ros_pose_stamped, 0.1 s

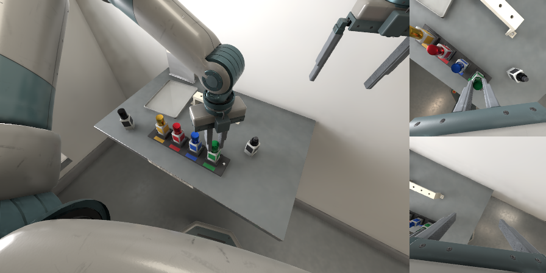R 584 -243 268, 0 0 -100, 0 -100 0, 128. L 404 55 99, 0 0 -100, 51 -86 0, 27. Base. Camera 127 17 535, 56 14 -81, 25 -97 0
right_pose: {position: {x: 0.5842, y: -0.2428, z: 0.2676}, orientation: {x: 1.000, y: 0.000, z: -0.001, w: 0.000}}
right_gripper: {position: 0.1280}
left_pose: {position: {x: 0.4041, y: 0.0553, z: 0.0991}, orientation: {x: 0.964, y: 0.267, z: -0.001, w: 0.000}}
left_gripper: {position: 0.0267}
base: {forward: 0.0000, left: 0.0000, turn_left: 0.000}

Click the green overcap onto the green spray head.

right_pose: {position: {x: 0.5833, y: -0.2428, z: 0.2682}, orientation: {x: 1.000, y: -0.001, z: -0.001, w: 0.001}}
left_pose: {position: {x: 0.4038, y: 0.0549, z: 0.1020}, orientation: {x: 0.964, y: 0.267, z: 0.000, w: -0.001}}
left_gripper: {position: 0.0006}
base: {forward: 0.0000, left: 0.0001, turn_left: 0.001}
